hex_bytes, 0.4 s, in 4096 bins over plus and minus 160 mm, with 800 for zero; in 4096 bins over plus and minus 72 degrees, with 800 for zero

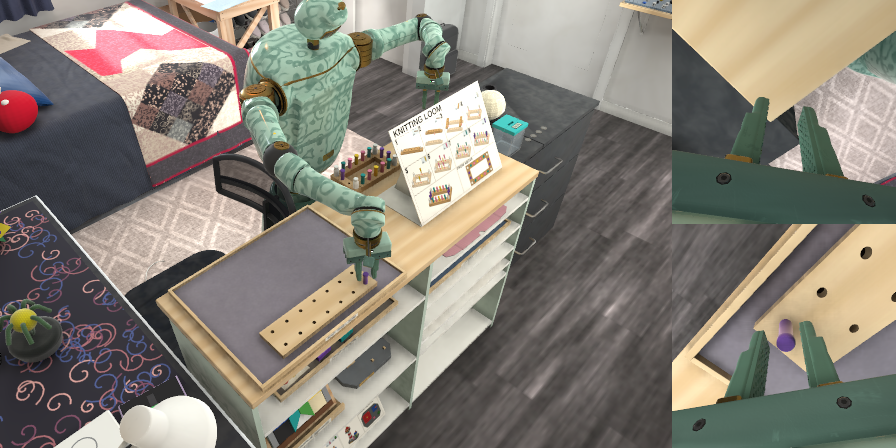R 60 996 910, 0 100 0, -98 0 -21, 29. L 319 949 1680, 0 100 1, -99 0 16, 28. Base. Camera 1050, -1 67 74, 100 2 0

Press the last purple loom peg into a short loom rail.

7F8804805800800800FFF800800800800800800BF8800800800
